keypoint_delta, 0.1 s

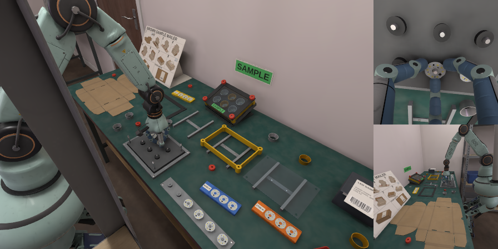R -143 660 661, 1 100 0, -33 0 95, 27, tips 0 -22 146, 18 11 146, -19 10 146. Base. Camera 694, -2 65 76, 100 4 0

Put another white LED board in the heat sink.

R500501500498500504501500495m500501500
